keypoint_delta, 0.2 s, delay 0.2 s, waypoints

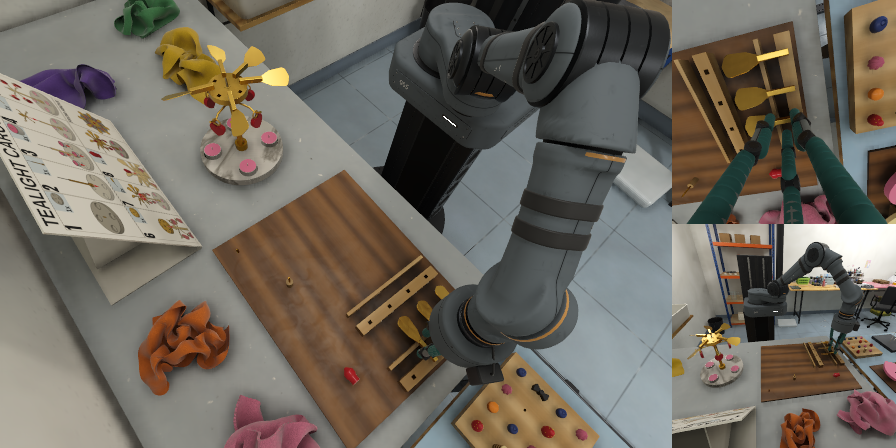R 220 641 96, 0 100 0, 93 0 -37, 28. Base. Camera 700, 7 89 45, 100 -8 0

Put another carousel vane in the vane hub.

R500516500500500501500500499
